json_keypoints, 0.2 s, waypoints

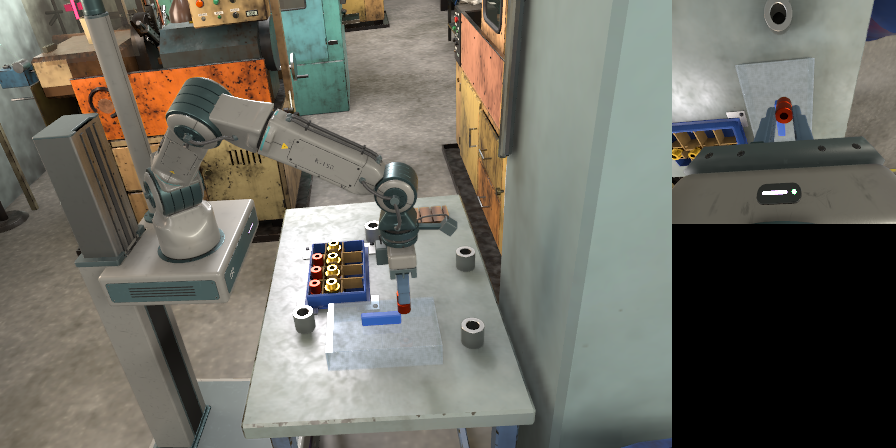R 578 -263 135, 1 -1 -100, 7 -100 1, 23. Base. Camera 598 -1079 796, -14 84 -52, 99 9 -11
{"arm": {"points": [577.2, -262.0, 255.2, 576.5, -241.5, 135.0, 579.4, -284.5, 135.4]}, "base": [0.0, 0.0, 0.000]}

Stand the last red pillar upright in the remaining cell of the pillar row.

{"arm": {"points": [516.5, -172.4, 250.5, 515.0, -153.9, 130.4, 517.2, -192.0, 130.6]}, "base": [-0.2, 0.0, 0.000]}
